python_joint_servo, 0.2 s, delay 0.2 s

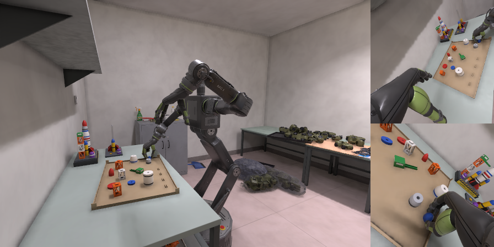R joints 39 29 -70 116 12 -88 70, 422 -60 27, 0 0 -100, 100 3 0, 17, tips 15 29 124, 24 61 126, 7 61 125, -10 40 61, -21 40 55. L joints 104 80 -75 74 111 -90 -41, 442 501 364, 1 -1 -100, -76 65 -1, 96, tips 15 12 123, 21 -106 124, 4 -106 125, -13 -107 122, -28 -104 102. Torso joints 443. Base. Camera 686 1138 459, -42 -90 -15, -91 42 0
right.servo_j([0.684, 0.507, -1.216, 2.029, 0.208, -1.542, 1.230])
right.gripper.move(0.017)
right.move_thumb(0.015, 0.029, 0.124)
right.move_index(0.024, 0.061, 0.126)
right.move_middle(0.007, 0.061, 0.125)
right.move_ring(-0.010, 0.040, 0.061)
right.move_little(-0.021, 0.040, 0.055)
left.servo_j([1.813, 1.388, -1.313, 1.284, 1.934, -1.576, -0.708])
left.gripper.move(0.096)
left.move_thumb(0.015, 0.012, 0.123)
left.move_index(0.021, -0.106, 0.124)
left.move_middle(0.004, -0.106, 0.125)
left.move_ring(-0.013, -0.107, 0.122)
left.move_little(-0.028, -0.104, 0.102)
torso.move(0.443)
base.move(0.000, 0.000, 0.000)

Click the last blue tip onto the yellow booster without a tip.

right.servo_j([0.749, 0.558, -1.144, 2.086, 0.310, -1.608, 1.220])
right.gripper.move(0.002)
right.move_thumb(0.016, 0.043, 0.120)
right.move_index(0.023, 0.053, 0.123)
right.move_middle(0.006, 0.055, 0.123)
right.move_ring(-0.010, 0.041, 0.058)
right.move_little(-0.021, 0.041, 0.052)
left.servo_j([1.814, 1.387, -1.312, 1.283, 1.934, -1.578, -0.707])
